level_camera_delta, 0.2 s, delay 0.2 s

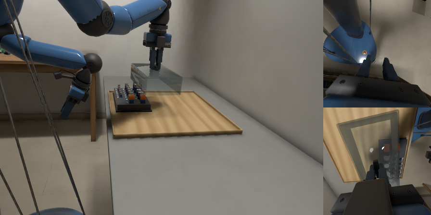R -14 171 991, -2 100 1, -94 -2 -33, 13. L -351 366 942, -48 88 -4, -24 -9 97, 35. Base. Camera 1121, 2 32 95, 100 -7 0

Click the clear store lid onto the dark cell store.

R412500538499512496487 L500500500 B500500500
